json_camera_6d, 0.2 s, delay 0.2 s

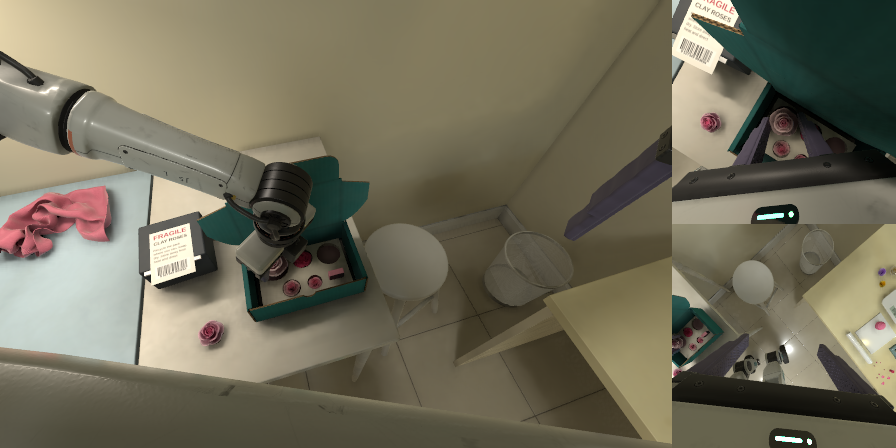R 305 32 279, 7 47 88, 84 44 -30, 128. L -121 76 574, -23 42 88, 57 -68 47, 51. Base. Head 7 55. Camera 565, 0 -57 -82
{"right": {"position": [0.305, 0.032, 0.279], "rotation": [0.531, -0.764, 0.366, 0.844, 0.440, -0.305], "gripper": 0.128}, "left": {"position": [-0.121, 0.076, 0.574], "rotation": [-0.793, -0.603, 0.086, 0.566, -0.676, 0.473], "gripper": 0.051}, "base": [0.000, 0.000, 0.000], "head": [0.127, 0.962]}

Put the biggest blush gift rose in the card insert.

{"right": {"position": [0.305, 0.032, 0.279], "rotation": [0.531, -0.764, 0.366, 0.844, 0.440, -0.305], "gripper": 0.128}, "left": {"position": [-0.121, 0.081, 0.582], "rotation": [-0.793, -0.603, 0.085, 0.565, -0.677, 0.472], "gripper": 0.066}, "base": [0.000, 0.000, 0.000], "head": [0.127, 0.961]}
